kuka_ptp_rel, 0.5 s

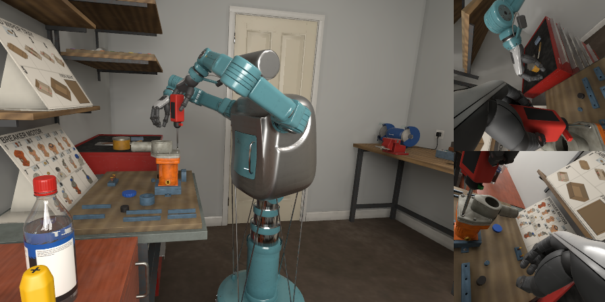R joints 130 69 -100 124 91 -69 33, 450 -245 267, 0 0 -100, 91 42 0, 13, tips 15 33 124, 24 61 125, 6 61 125. L joints 121 20 -75 109 84 -73 19, 424 -44 353, 38 7 -92, -31 95 -6, 36, tips 14 -20 124, 21 -71 125, 5 -71 126. Torso joints 294. Base. Camera 704 1027 392, -42 -89 -19, -91 42 3

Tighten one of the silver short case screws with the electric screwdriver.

R: GRIP(13.0)
L: PTP_REL {A1 -0.01, A2 0.08, A3 0.01, A4 0.28, A5 -0.05, A6 -0.02, A7 0.21}
L: GRIP(21.2)
L: SET_thumb({thumb_x 1.4, thumb_y 0.0, thumb_z 0.0})
